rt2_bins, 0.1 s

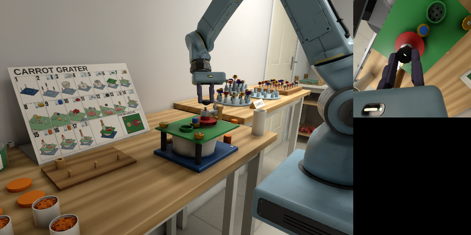R 436 74 172, -32 29 -90, 67 74 0, 26. Camera -3 691 328, 64 -72 -28, -75 -67 2

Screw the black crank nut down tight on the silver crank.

0 128 128 126 130 128 128 197
